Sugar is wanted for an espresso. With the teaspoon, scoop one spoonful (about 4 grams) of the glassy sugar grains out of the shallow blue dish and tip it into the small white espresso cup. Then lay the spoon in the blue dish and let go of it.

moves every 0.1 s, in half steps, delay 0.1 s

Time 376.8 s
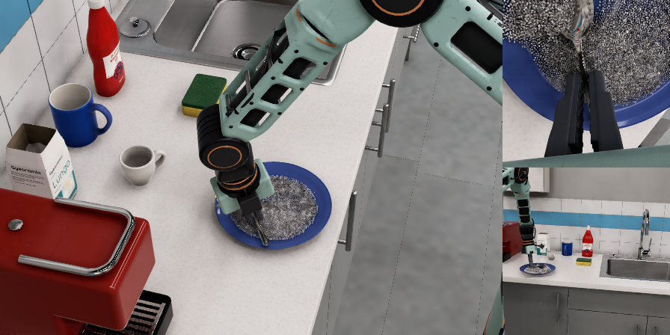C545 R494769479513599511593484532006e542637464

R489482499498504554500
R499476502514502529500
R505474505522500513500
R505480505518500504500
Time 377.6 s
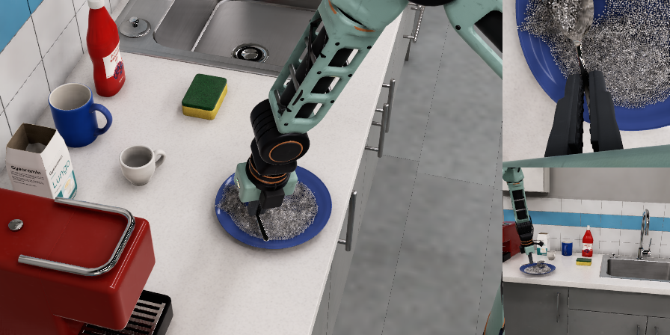C545 R493765480483597516594512531006e548623456

hold
hold
hold
hold
hold
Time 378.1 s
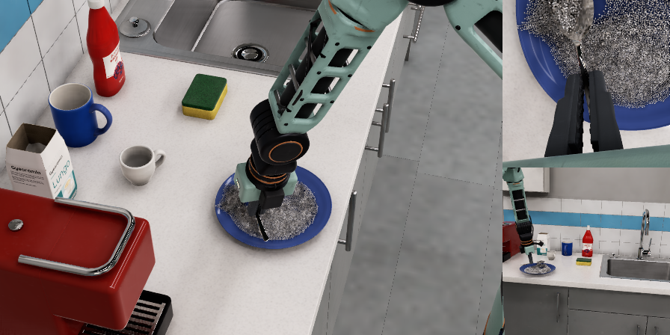C545 R493764479483597516594511531006e548623456

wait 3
R498496501
R486484504
R470468510501498498500
R443454519501496498500
R420452527501494498500
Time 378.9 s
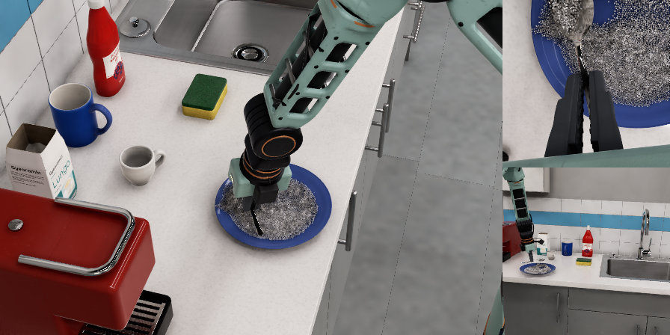C545 R490761480483597517594511531006e549623457

R401458532501494498500
R389468535501494498500
R385482536501494496500
R383492537501494498500
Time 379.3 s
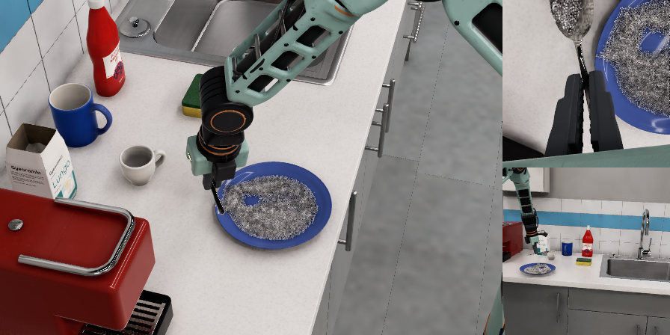C545 R473754486485597517593509535006e548627462

R385502536501494498500
R391508535
R410512528502496499500
R433514522
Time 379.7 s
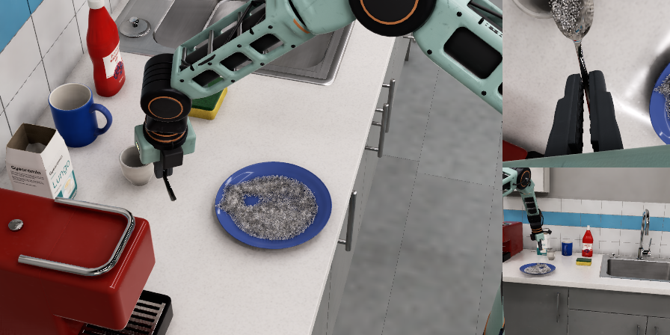C545 R453755492486598516592506538006e540643466

R462510512
hold
R496500501500498500500
hold
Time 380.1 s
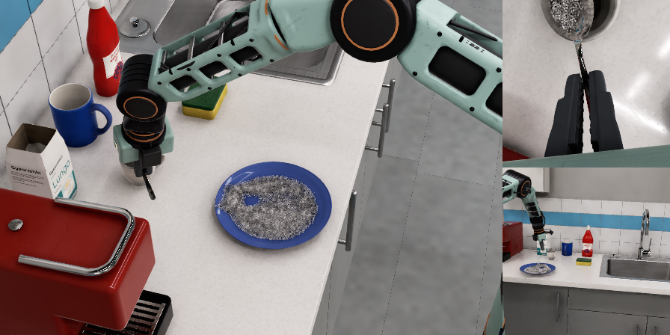C545 R446756495486598517592506539006e535652466

hold
hold
hold
hold
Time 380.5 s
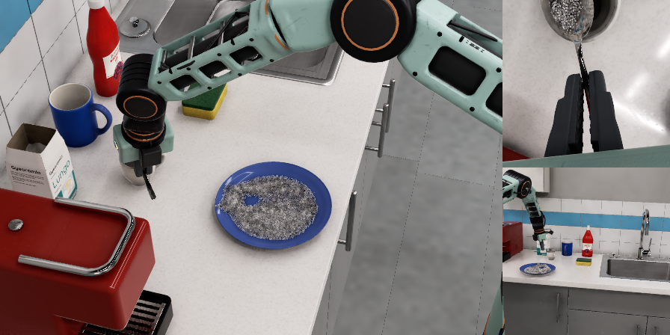C545 R446756495486598517592506539006e535653466

R499498498495500503500
R498496494487500507500
R498492494476500512500
R498490494467500515500
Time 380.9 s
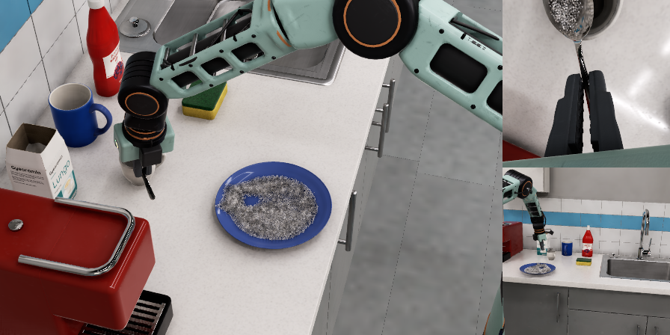C545 R446756494484598513592510539006e536653467

R498488492459500519500
R496486491458500519500
R496484493456500522500
R496482493456500522500
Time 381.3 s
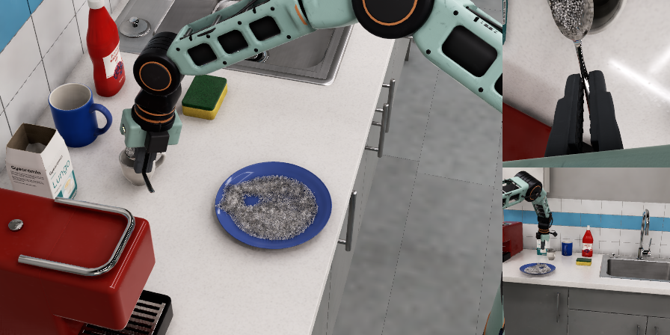C545 R445754493474596490590528534006e543655478

R497482497456500522500
R499480496456500522500
R500478500458500521500
R501478502458500521500
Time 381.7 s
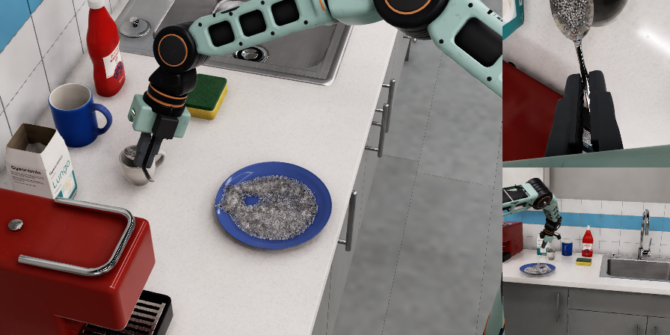C545 R445751492462586466585547524006e551662490

R503478505458500521500
R503480503456500520500
R504480507456500520500
R504480507456500520500
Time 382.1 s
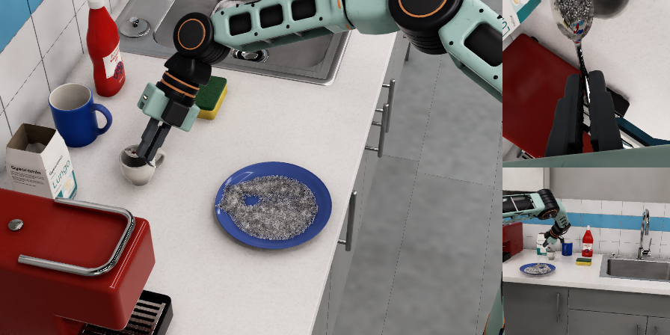C545 R445747492452569446578562510006e558673498

R504480509458500521500
R504482509458500521500
R506484509458500521500
R506486509461500518500
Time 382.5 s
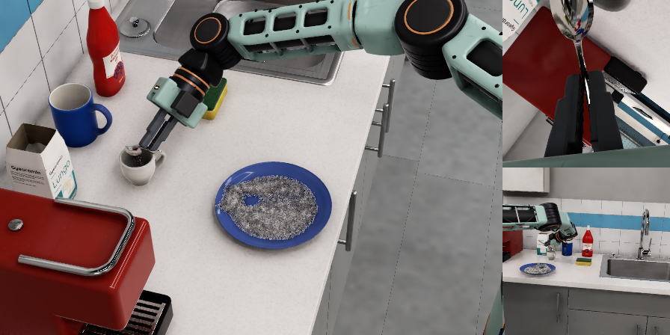C545 R446744494445547431570572493006e562687501

R504488507469500514500
R503490505476500512500
hold
hold
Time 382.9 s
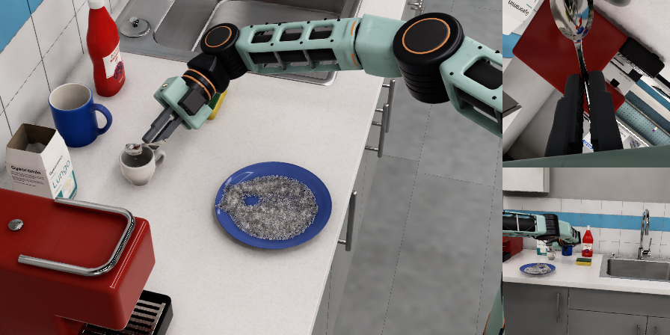C545 R446742495441528424563575479006e562698501

R500498500498500501500
hold
hold
hold
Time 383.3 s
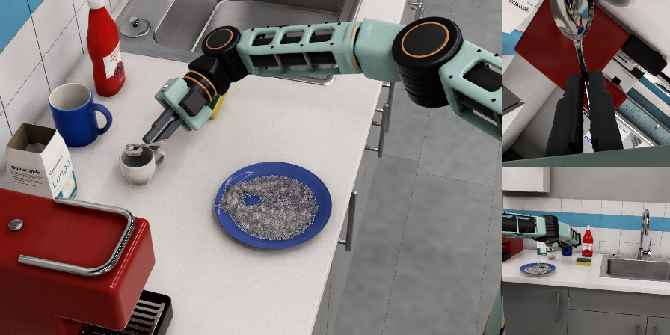C545 R446742495441526423562575478006e562699500

R511492495505498495500
R523488492512494489500
R542484485520490480500
R557486481524488475500
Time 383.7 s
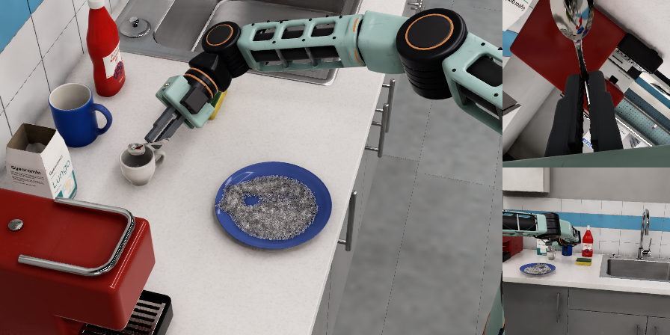C545 R448741495444531423566573482006e564697502

R570488476529486470500
R580492473531486469500
R584498472531484467500
R584504474531484467500
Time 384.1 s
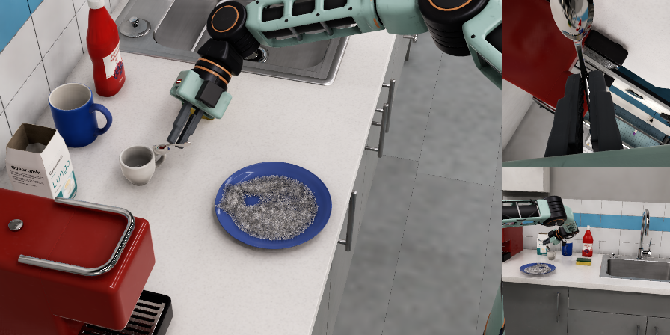C545 R460739490457553427578562499006e570680506

R583506476533484467500
R581508477533484467500e508408481
R581508477533484467500
R579512477530484465500
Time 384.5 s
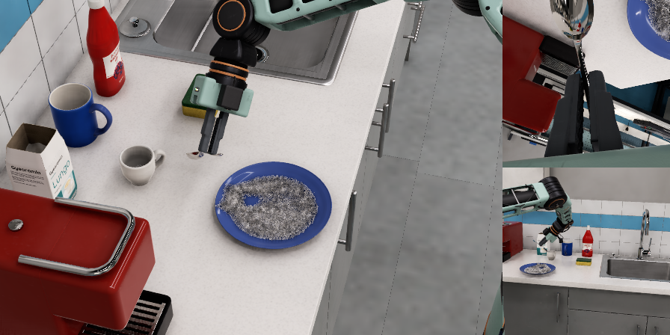C545 R475741486476573436588544517006e574662505

R577512478532484465500
R575514480533484467500
R574514481533484467500
R572516483531484467500
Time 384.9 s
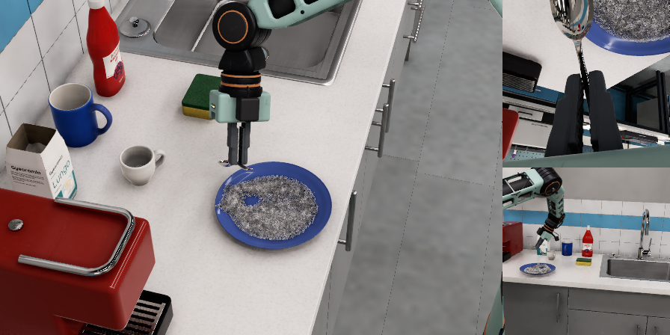C545 R489743482498587451593521532006e572648499

R568518484531484467500
R566520485533484467500
R564520485533484467500
R563520488533484467500
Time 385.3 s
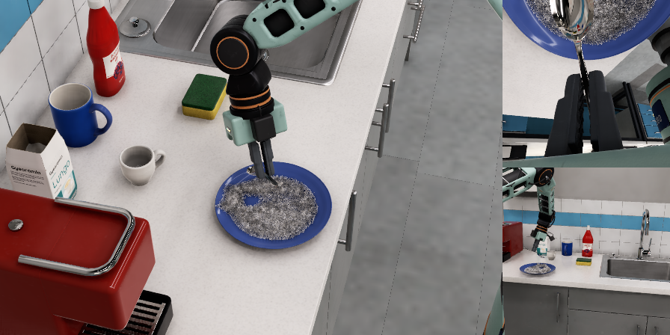C545 R501747479519593468591495542006e567638490

R560522491533484467500
R556522492533484467500
R552524493533484467500
R548524494531484467500
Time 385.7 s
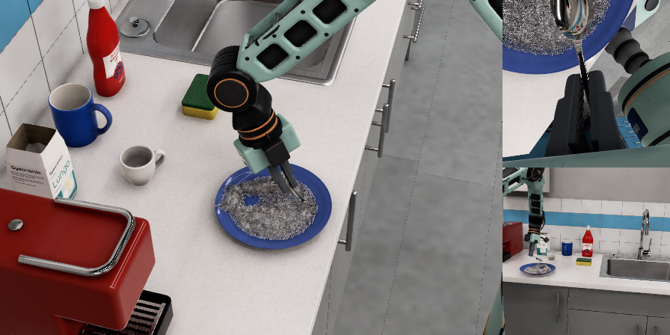C545 R511751478540591489583469546006e559634481

R545526497531486467500e443520457
R541526498531486467500e441528457
R537528499531486467500e441534455
R531528498529486470500e441540455
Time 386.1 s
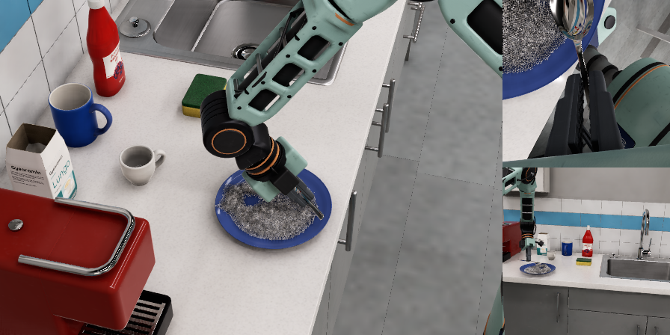C545 R519755477557581510570445545006e549636473

R522532498523488477500
R515532500515492486500
R509524502
hold
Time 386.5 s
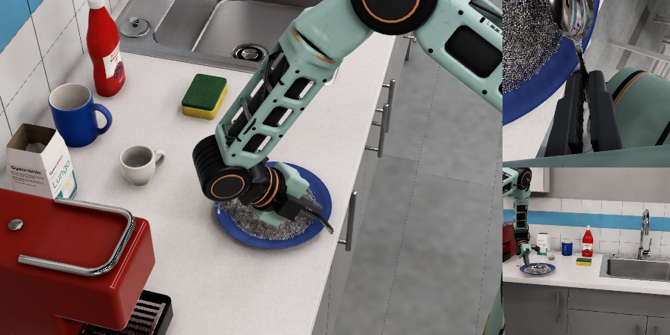C545 R523761477567571524559431541006e541643467

R500502500
R499498498500500500500
hold
R500500500
R500510500
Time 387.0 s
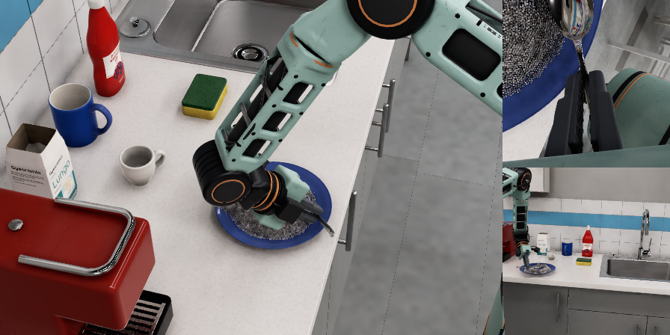C545 R523762477567570524559430541006e540644466

R500520500
R494520500502500501500
R485512498505498503500
R470506495509496504500
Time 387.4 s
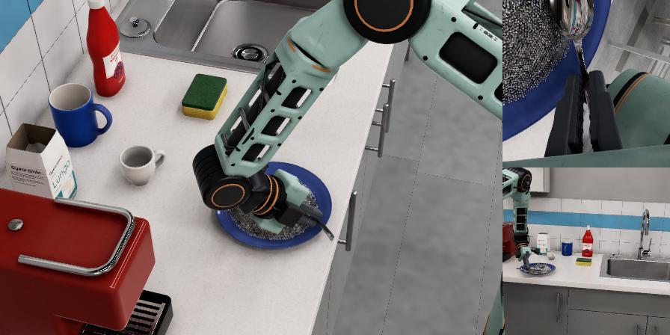C545 R523764477567570524559430541006e539646467

R457506493512494505500
R446506491512494505500
R442504490508494506500
R444504490503498510500
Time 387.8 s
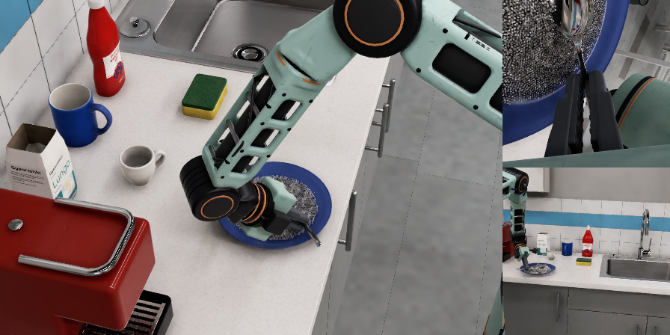C545 R516766476564570530559429538006e535649462

R448504491498500515500
R452506490489502528500e518484520
R458506488481504544500
R464508489471506561500
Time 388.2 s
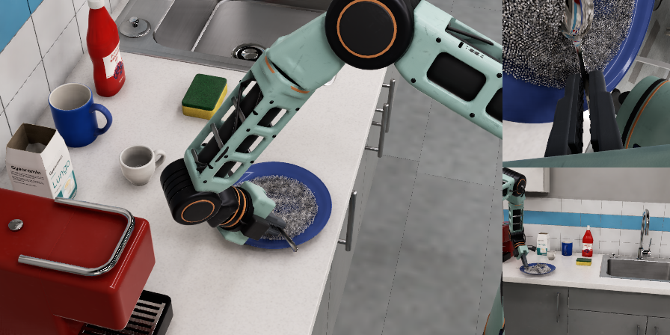C545 R506767474558576531565435539006e533650461

R470508489466508575500
R474506488463508582500
R477502490466508583500
R482496494477506576500
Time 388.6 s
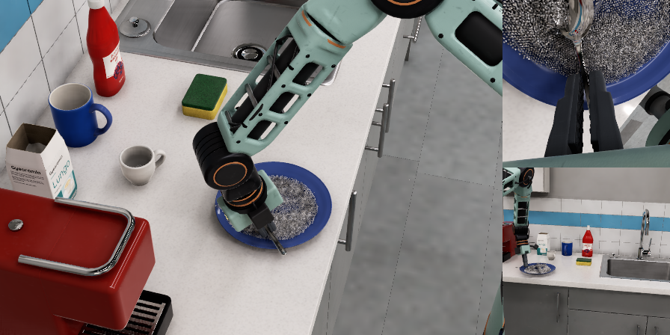C545 R500768472523596513586473544006e547638471

R484490496489504563500
R496480501509502541500
R503474503522500521500
R505476505520500507500
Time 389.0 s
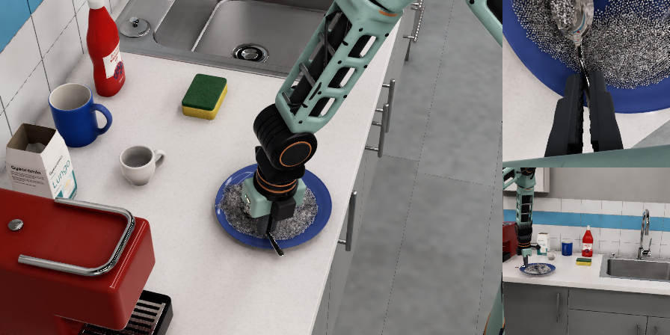C545 R497767472484599505589512543006e556627472

hold
hold
R501500504
hold
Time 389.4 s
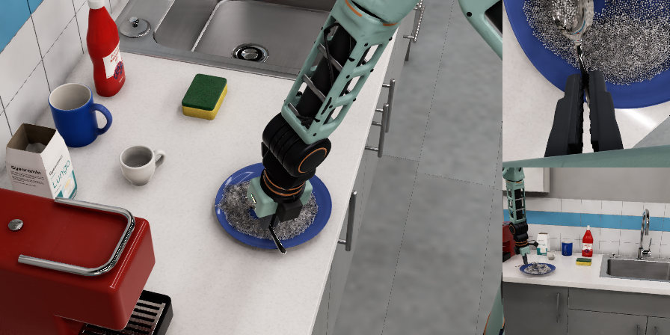C545 R498765473481597514589511544006e552621459

hold
hold
hold
hold
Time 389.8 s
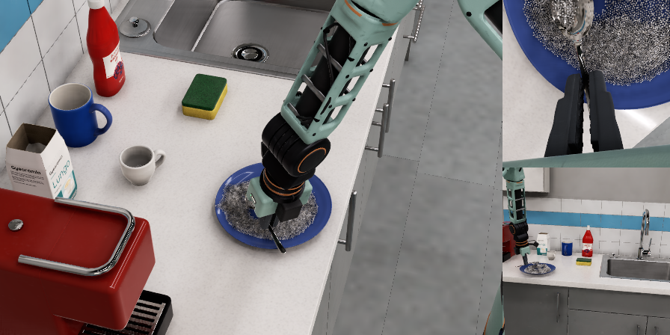C545 R498765472481597514589511544006e552622460

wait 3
R489486505
R472470511500502500500
R446456522
R428454531501504498500
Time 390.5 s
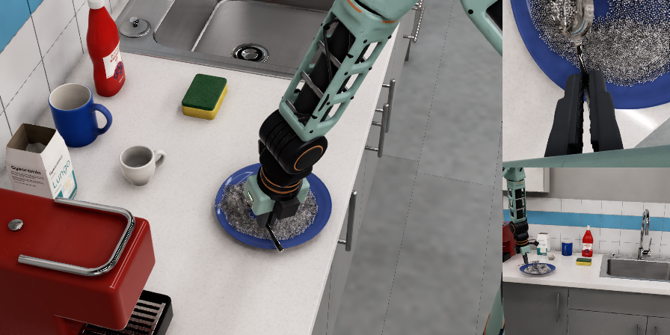C545 R496763473481597514589511544006e553621461

R409460540
R401468542501504498500
R396476546501504498500
R394484544
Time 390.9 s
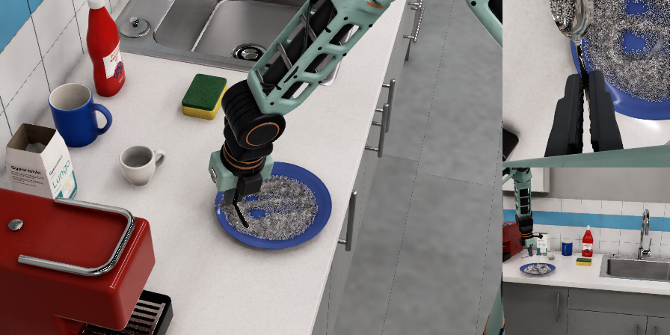C545 R482755479483597515590509542006e555626469

R394494544501502498500
R394500546501502498500
R396506544
R401510542502504499500
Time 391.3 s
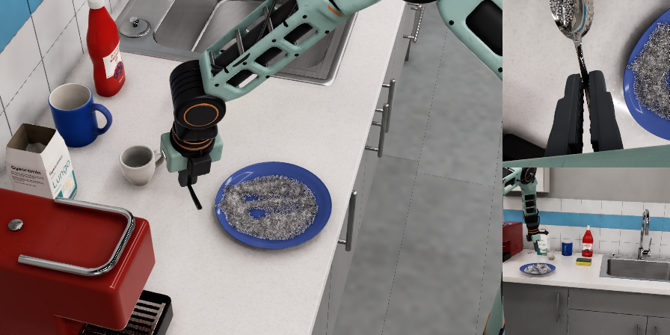C545 R463754487485598515591507541006e547638473

R420512533
R441512526
R467508515
hold
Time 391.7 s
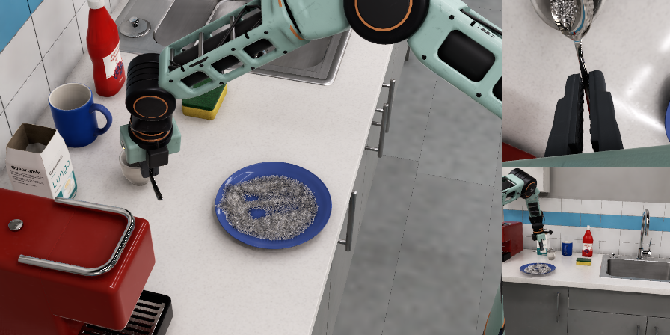C545 R448756494487598516592506539006e539653472

R499500502502500499500
hold
R500498500
hold
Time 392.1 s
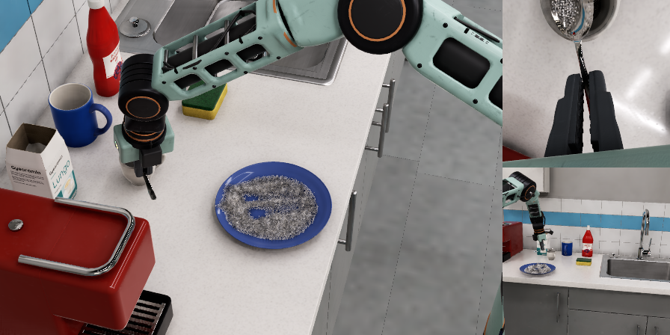C545 R446756495486598517592506539006e538655471

hold
R499498496493500504500e510504516
R498496494486500508500e518506528
R498494494476500512500
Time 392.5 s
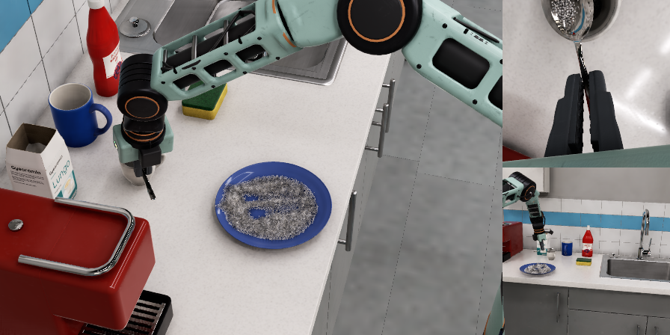C545 R446756494486598516592507539006e538655472

R498490492467500517500
R496488493461500518500
R496486493458500519500
R496484493456500520500
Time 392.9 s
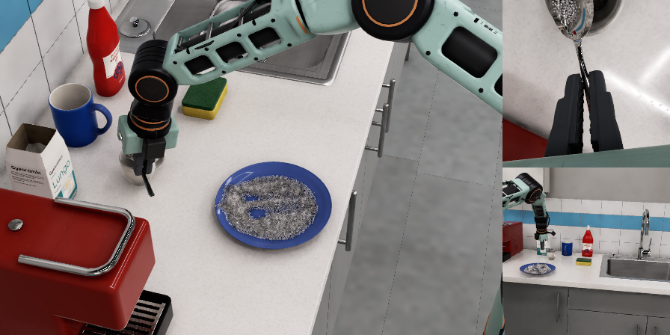C545 R445755493478597499591521536006e544657480

R496482493456500522500
R499480496456500522500
R499480498458500521500
R500480500458500521500
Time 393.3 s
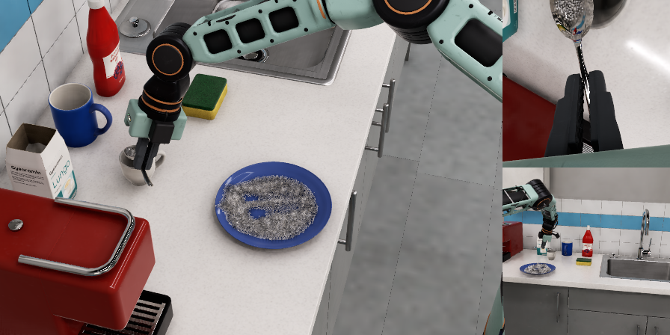C545 R445752492466591474587540528006e552665491

R500478500458500521500
R503478503456500522500
R503478505456500522500
R504480507456500522500
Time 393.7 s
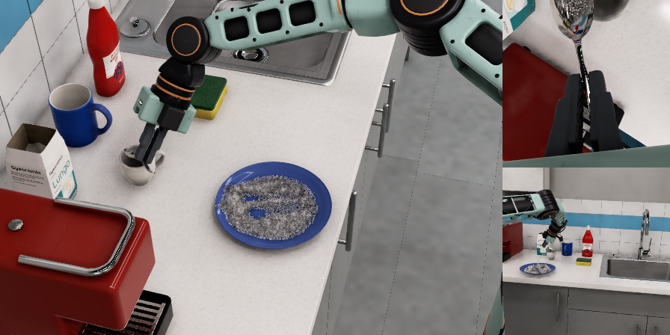C545 R445749492456576453581557516006e559675499

R504480507458500521500
R504482507458500519500
R504482507458500519500
R504484509458500519500
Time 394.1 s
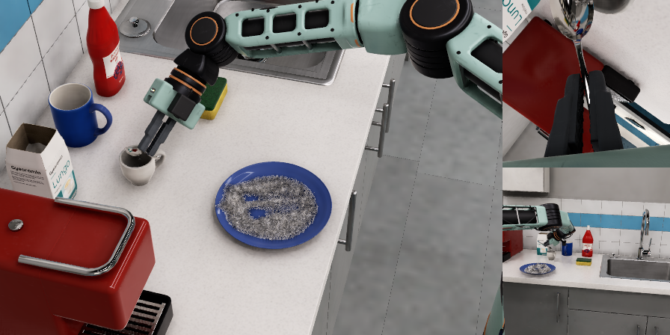C545 R445745493447555436573569499006e564688502

R506486509461500518500
R506488509467500517500
R503492505476500512500
hold
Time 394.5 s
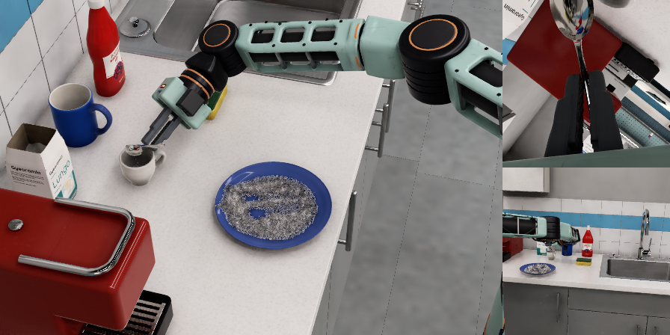C545 R446743495442533425565574482006e564700501

R500498500495500503500
R502498499
hold
hold
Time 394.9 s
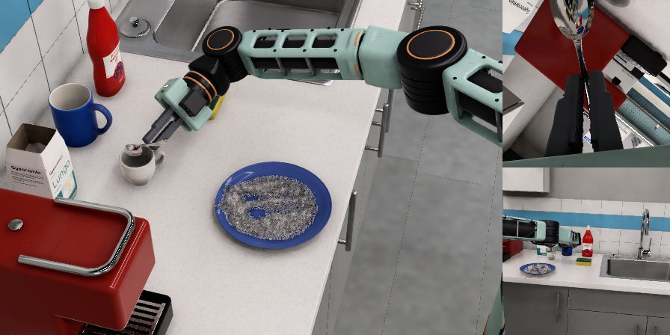C545 R446742495441526424562575478006e564703501

hold
hold
hold
R510492497505500497500
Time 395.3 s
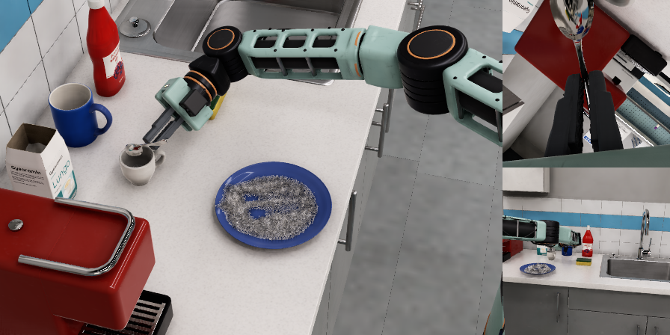C545 R446742495441526424562575478006e564703501

R521486494513500493500
R541482489524500488500
R556484483533500485500
R570490482539500482500
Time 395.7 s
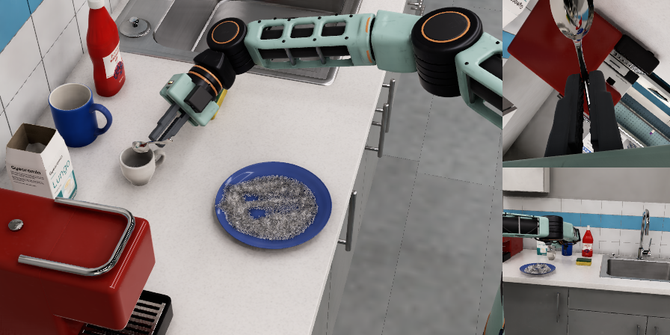C545 R451740494442535426566574484006e569698505

R576496482541498481500e575394532
R580504483542498479500e565392520
R578510482542498479500e550390508
R576516484542500479500e538378494
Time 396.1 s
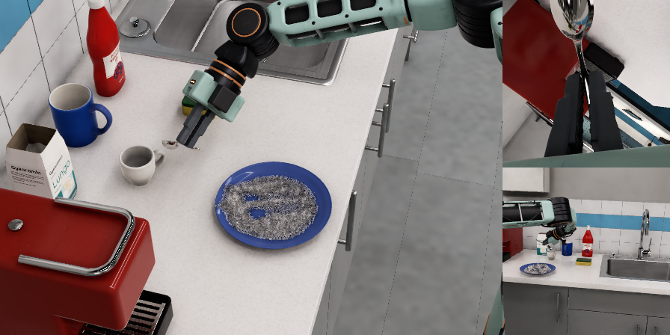C545 R464740491448559438574567502006e582680511

R575520487542500479500e525378483
R573524487542500479500e511380472
R571528488542500479500e499384463
R567530489542500479500e483386451
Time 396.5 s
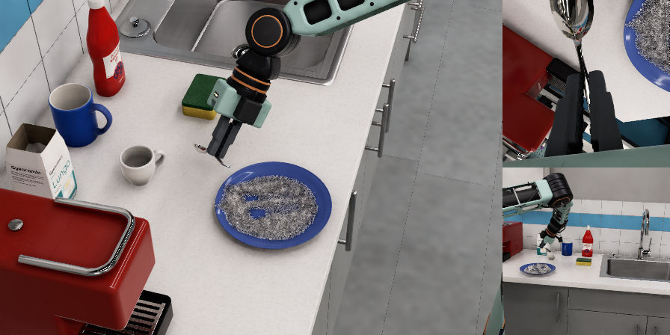C545 R477744488457579456582555518006e588659509

R564532492542500479500e470390440
R561536495542498479500e455396429
R559540495542498481500
R555542498542500481500
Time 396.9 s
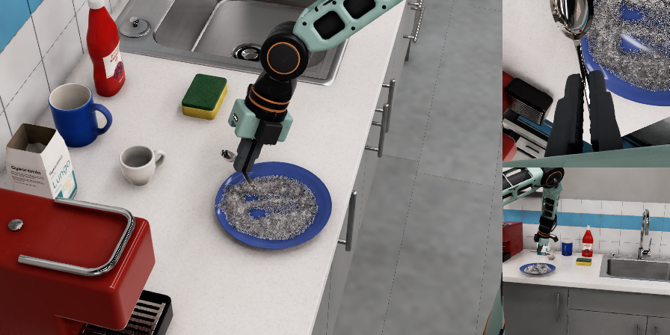C545 R488750487468592478588538530006e584640500

R551546497542500479500
R546550501542500479500
R542552502540500479500
R533552502535500483500
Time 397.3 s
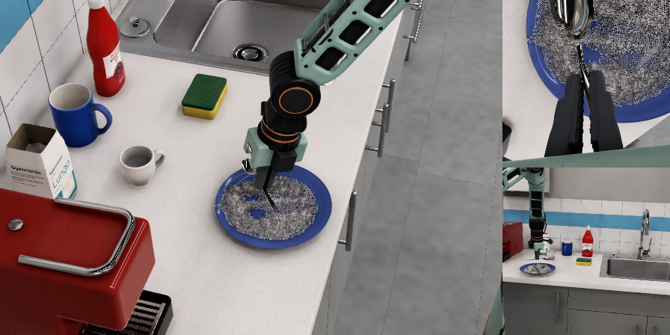C545 R497759487479598502591519537006e570626483

R523550502528500487500
R515546502
R509540502
R504524501
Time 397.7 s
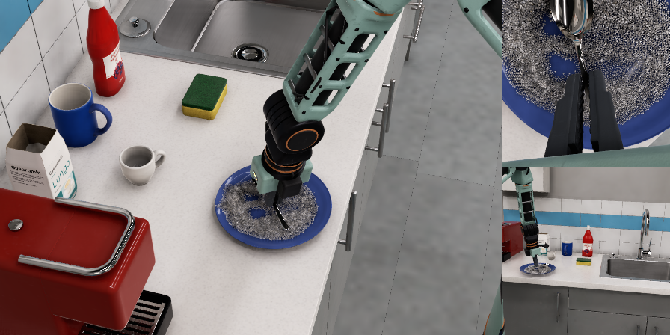C545 R500768487486598516592506539006e554625467

hold
R499502498502500499500
R499500498
hold
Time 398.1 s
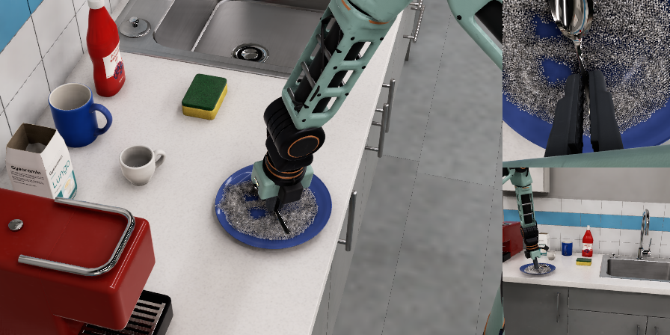C545 R501770487487598517592506539006e551627465

hold
hold
R500500500500500500511
hold
hold
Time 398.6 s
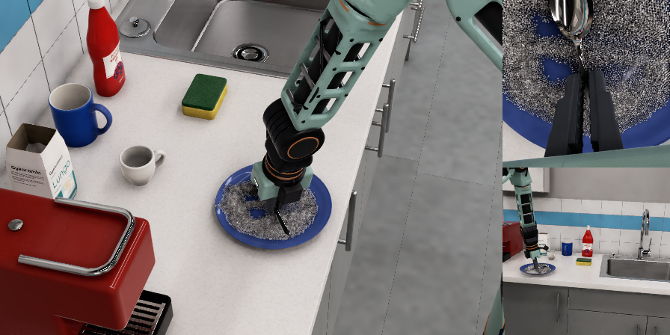C545 R501770487487598517592506539006e550627465

hold
hold
hold
hold
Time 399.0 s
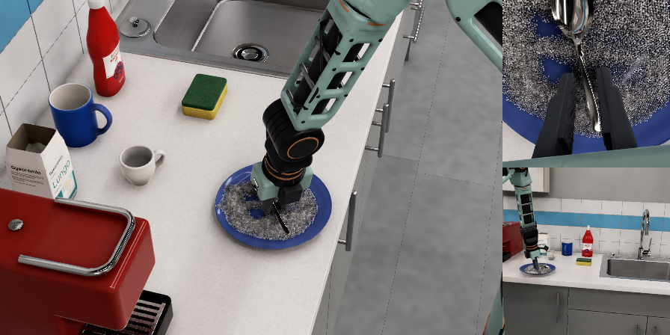C545 R501770487487598517592506539017e550627465

R502488499
R502470499500500500533
R500442500
R501418502501500502540
